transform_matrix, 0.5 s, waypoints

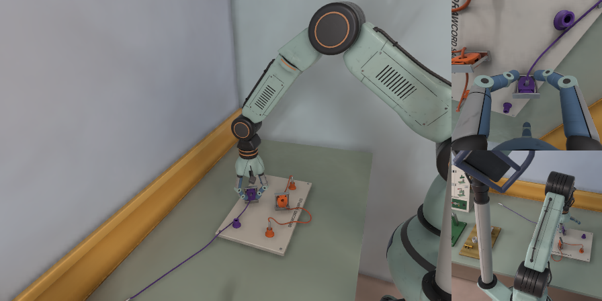R 468 177 866, 1 0 -100, 92 40 1, 90, tips 0 -23 147, 20 11 146, -98 57 126. Base. Camera -137 689 1460, 72 -51 -47, -62 -78 -10
matrix: -0.400 0.917 0.010 0.468 0.917 0.400 -0.001 0.177 -0.005 0.009 -1.000 0.866; gripper: 0.090; thumb: 0.000 -0.023 0.147; index: 0.020 0.011 0.146; middle: -0.098 0.057 0.126
base: 0.000 0.000 0.000

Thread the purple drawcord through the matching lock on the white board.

matrix: -0.382 0.915 -0.130 0.492 0.913 0.396 0.103 0.157 0.146 -0.079 -0.986 0.897; gripper: 0.089
